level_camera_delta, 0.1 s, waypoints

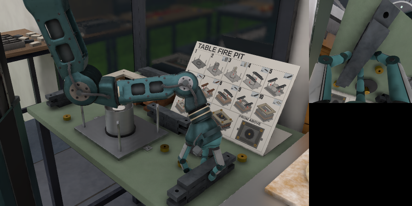R 121 555 717, 0 100 0, -67 0 74, 45, tips 0 -34 152, 25 15 151, -26 15 151. Base. Camera 603, -1 44 90, 100 2 0

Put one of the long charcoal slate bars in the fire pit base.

R500500500501500499482t500512496i488493495m513493495 B500500500
